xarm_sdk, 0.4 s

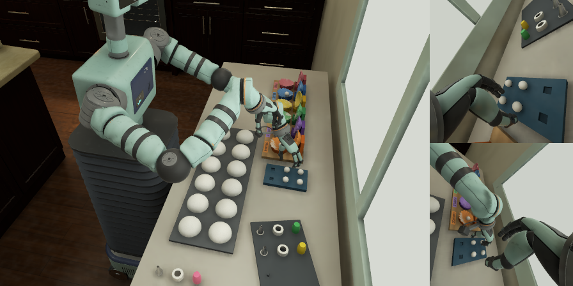R 544 -72 1123, 11 -3 -99, 73 68 6, 48, tips 13 9 105, 18 69 106, 3 70 106. L 635 -13 927, 4 4 -100, -83 56 -1, 48, tips 13 -9 104, 17 -69 105, 4 -70 105. Base. Camera 567 -949 1811, -17 73 -66, 98 22 -1
right.set_servo_cartesian([544.1, -72.4, 1123.0, 176.8, 5.7, 132.8])
right.set_gripper_position(505)
right.move_thumb(12.8, 8.9, 104.6)
right.move_index(17.7, 69.2, 105.5)
right.move_middle(3.1, 69.6, 105.7)
left.set_servo_cartesian([634.5, -13.0, 926.8, -179.3, 3.4, -123.7])
left.set_gripper_position(506)
left.move_thumb(12.9, -8.8, 104.4)
left.move_index(17.3, -69.3, 105.2)
left.move_middle(3.6, -69.5, 105.4)
base.move(0.0, 0.0, 0.0)

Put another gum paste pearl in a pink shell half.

right.set_servo_cartesian([544.2, -72.2, 1122.4, 176.8, 5.7, 132.8])
right.move_thumb(12.9, 8.5, 104.5)
right.move_index(17.7, 69.3, 105.5)
right.move_middle(3.2, 69.7, 105.7)
left.set_servo_cartesian([634.3, -12.5, 921.1, -179.3, 3.4, -123.6])
left.set_gripper_position(406)
left.move_thumb(12.9, -14.8, 104.4)
left.move_index(17.3, -64.3, 105.2)
left.move_middle(3.6, -64.5, 105.4)
